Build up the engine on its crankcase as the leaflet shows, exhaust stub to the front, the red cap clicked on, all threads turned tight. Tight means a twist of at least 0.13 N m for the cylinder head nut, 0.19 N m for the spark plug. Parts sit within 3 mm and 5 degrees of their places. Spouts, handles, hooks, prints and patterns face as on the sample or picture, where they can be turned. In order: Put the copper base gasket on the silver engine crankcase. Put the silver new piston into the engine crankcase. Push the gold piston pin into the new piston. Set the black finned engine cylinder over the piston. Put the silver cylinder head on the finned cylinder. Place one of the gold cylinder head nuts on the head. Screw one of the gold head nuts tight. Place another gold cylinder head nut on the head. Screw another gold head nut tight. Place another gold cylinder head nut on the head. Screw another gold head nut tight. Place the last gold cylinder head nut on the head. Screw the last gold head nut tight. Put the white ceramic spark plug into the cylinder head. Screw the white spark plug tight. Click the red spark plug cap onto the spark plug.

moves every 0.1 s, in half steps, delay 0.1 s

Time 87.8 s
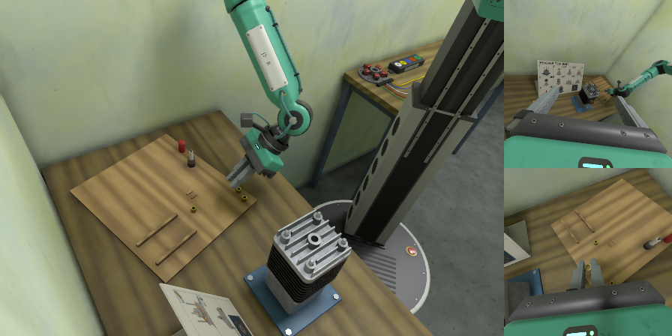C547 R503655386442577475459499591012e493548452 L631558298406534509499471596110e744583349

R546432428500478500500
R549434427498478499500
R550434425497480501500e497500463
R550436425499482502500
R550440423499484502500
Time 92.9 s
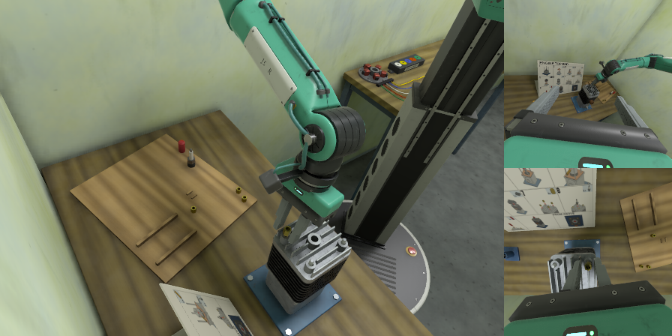C547 R527631338488599489432500573027e494549425 L631558298406534509499471596110e744583349

R505500504519500479500
R503498503511500489500
R501498503
hold
hold
hold
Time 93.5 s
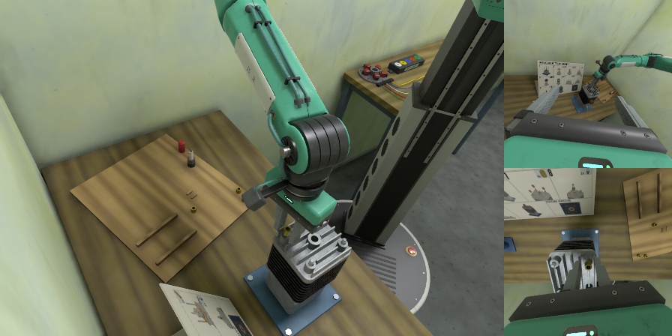C547 R528631339500600499432500573027e495549422 L631558298406534509499471596110e744583349

R503500503502508501500
R502500505502516501480
R503498503500526500500
R501498503500540500500
R501498503500566500500
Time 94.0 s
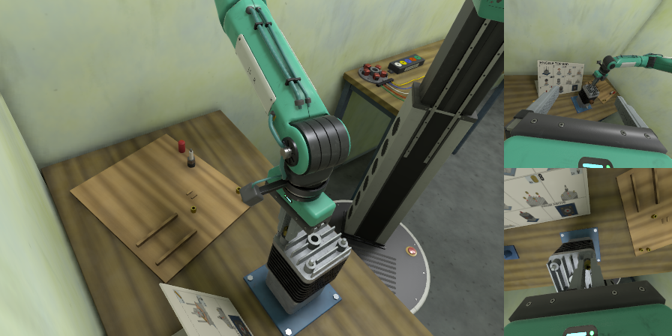C547 R528632339500600500443500582012e495550422 L631558298406534509499471596110e744583349

R501498503499592502500
R501498503501604503500e506514500
R501498503502608501500
R501498503500608500500
R501498503500604500500
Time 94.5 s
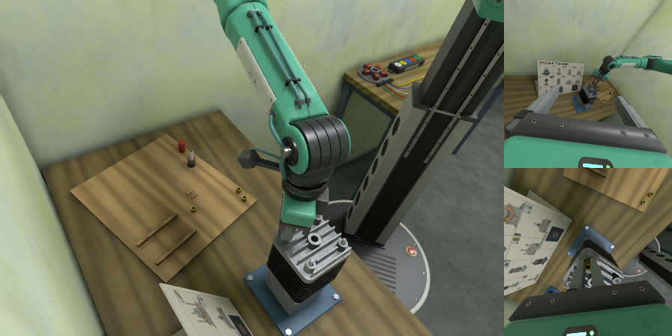C547 R528632339500600500526500597012e496553423 L631558298406534509499471596110e744583349

R501498503502584501500
R501498503500560500500
R501498503500530500500
R502498505500510500510
R501498515500502500505
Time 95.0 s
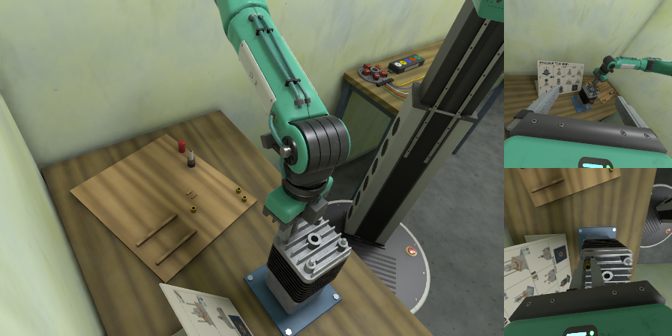C547 R528632339500600500573500568014e498556425 L631558298406534509499471596110e744583349

R496496522
R489498517
R486498508
R495498490
R511498472
